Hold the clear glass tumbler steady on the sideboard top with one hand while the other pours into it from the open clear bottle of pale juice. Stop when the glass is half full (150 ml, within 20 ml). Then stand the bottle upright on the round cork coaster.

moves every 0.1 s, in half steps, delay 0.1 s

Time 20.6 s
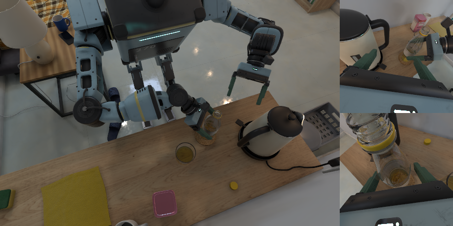C563 R549672325572561467458500409094e435644328 L573648344471553421406500535102e623654448

hold
R494498503
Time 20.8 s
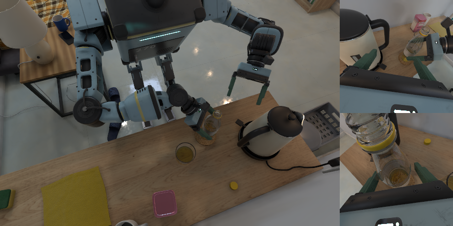C563 R549672325572561467458500409094e435644328 L573648344471553421406500535102e623654448

R487492506
R474482512
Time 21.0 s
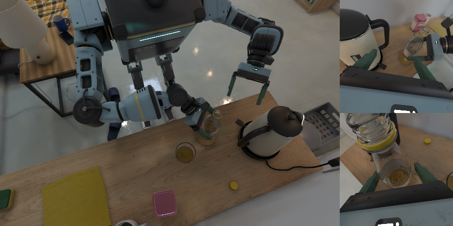C563 R549672325572562467458500409094e434644328 L573648344471553421406500535102e623654448

R458470519
R445462525
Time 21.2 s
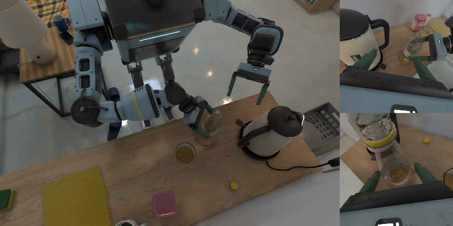C563 R546670327572562467458500409094e432644328 L573648344471553421406500535102e623654448

R436458528
R430454531e445474497
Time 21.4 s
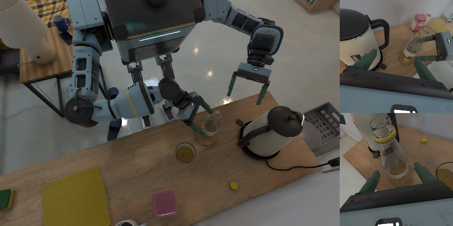C563 R540666329572561467458499409094e427642327 L573648344470553421406500535102e623654448

R428450532e441466497
R436458530e445470499
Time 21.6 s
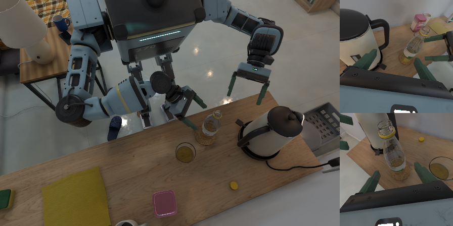C563 R532661333572561467458499409094e421640327 L573648344470553421406500535102e623654448

R455470521e462480500
R474482512500500500500e478488501
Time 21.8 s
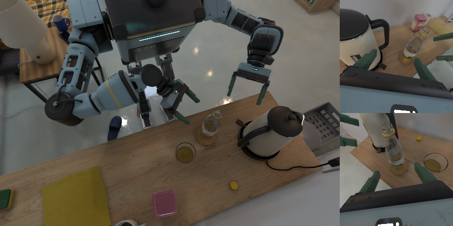C563 R525656336572561467458499409094e415636327 L573648344470553421406500535102e623654448

R491492506
hold
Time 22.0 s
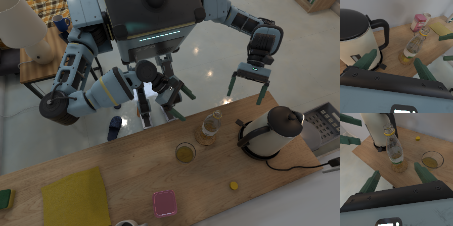C563 R522654338572561467458499409094e413635327 L573648344471553421406500535102e623654448

hold
R500500500
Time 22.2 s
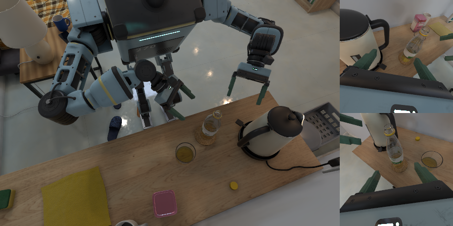C563 R522654338572561467458499409094e412635327 L573648344471553421406500535102e623654448

hold
hold
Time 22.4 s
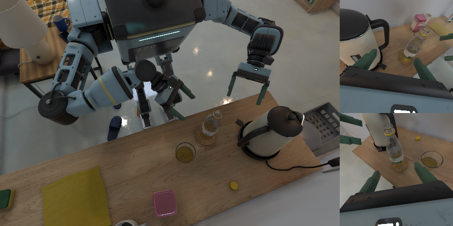C563 R522654338572561467458499409094e412635327 L573648344471553421406500535102e623654448

hold
hold
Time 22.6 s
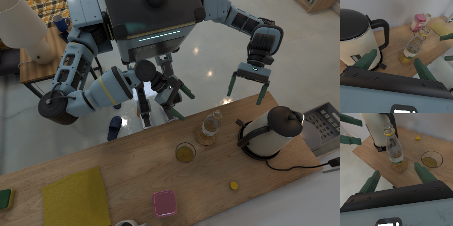C563 R522654338572561467458499409094e412635327 L573648344471553421406500535102e623654448

hold
hold
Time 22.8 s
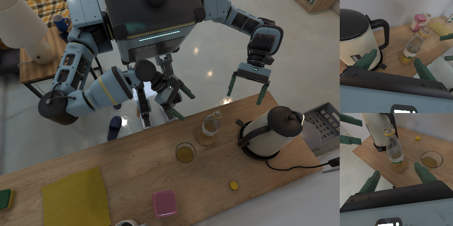C563 R522654338572561467458499409094e412635327 L573648344471553421406500535102e623654448

hold
hold
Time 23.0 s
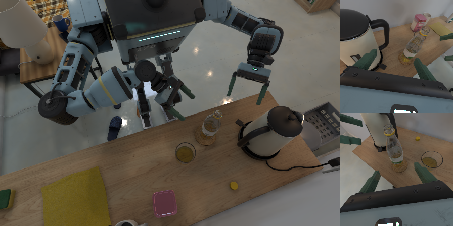C563 R522654338572561467458499409094e412635327 L573648344471553421406500535102e623654448

hold
hold
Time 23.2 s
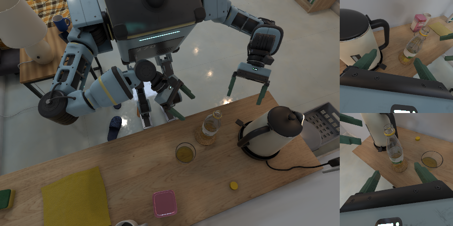C563 R522654338572561467458499409094e412635327 L573648344471553421406500535102e623654448

hold
hold
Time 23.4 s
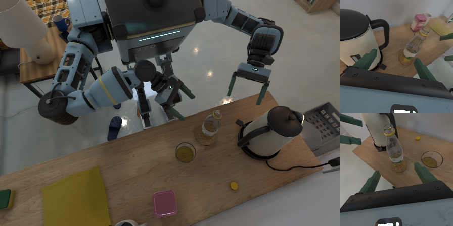C563 R522654338572561467458499409094e412635327 L573648344471553421406500535102e623654448

hold
hold
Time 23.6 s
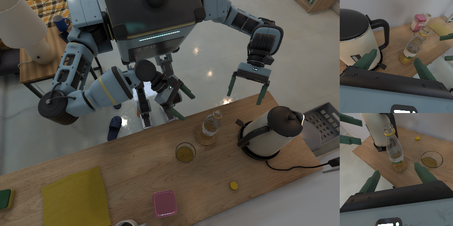C563 R522654338572561467458499409094e412635327 L573648344471553421406500535102e623654448

done
